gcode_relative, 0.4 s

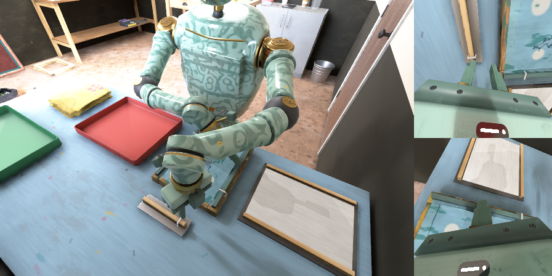R 448 272 863, 0 76 -65, 87 32 37, 0. L 667 232 864, 1 0 -100, -95 31 -1, 33. Base. Camera 861 386 1349, -64 -35 -68, -51 86 3

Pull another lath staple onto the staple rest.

T1 G91 G1 X-0.4 Y4.4 Z0.2
T2 G91 G1 X-49.0 Y22.0 Z10.2 A-0.2 B0.4 C-33.5 S32.6
